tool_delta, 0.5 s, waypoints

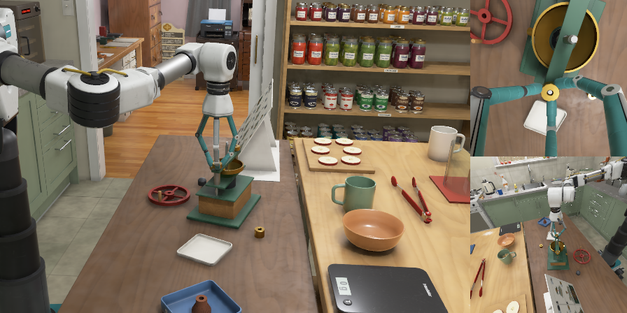R -37 523 1266, -1 100 0, 84 0 -54, 20, tips 0 -16 198, 20 4 199, -9 10 197. Base. Camera 700, 1 37 93, 100 -3 0

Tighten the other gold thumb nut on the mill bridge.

R503501499500500531507t501526490i453495480m522471485 B500500500
